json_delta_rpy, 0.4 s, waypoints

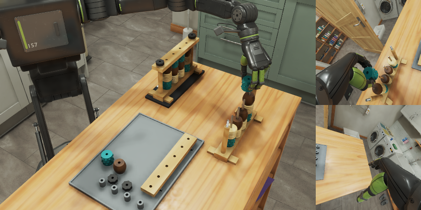R 580 -179 341, 0 0 -100, 100 0 0, 96, tips 15 -12 123, 21 106 124, 4 106 125, -13 107 122, -28 104 102. L 547 607 233, 0 -1 -100, -100 -3 0, 35, tips 15 -19 125, 24 -69 125, 7 -69 126, -10 -43 56, -22 -42 51. Base. Camera 1302 27 938, -71 24 -66, 34 94 -2

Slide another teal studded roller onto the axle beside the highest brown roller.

{"right": {"position": {"x": -0.1, "y": 0.0, "z": 0.0}}, "left": {"position": {"x": 0.2, "y": -2.2, "z": -44.0}, "rotation": {"roll": 1.0, "pitch": 0.2, "yaw": 0.4}, "grip": 0.21, "thumb": {"thumb_x": 1.0, "thumb_y": -14.2, "thumb_z": -2.3}, "index": {"index_x": -1.0, "index_y": 6.4, "index_z": -1.3}, "middle": {"middle_x": -0.4, "middle_y": 6.6, "middle_z": -2.1}, "ring": {"ring_x": -0.3, "ring_y": 0.3, "ring_z": -0.4}, "little": {"little_x": 0.4, "little_y": 0.0, "little_z": 0.0}}}
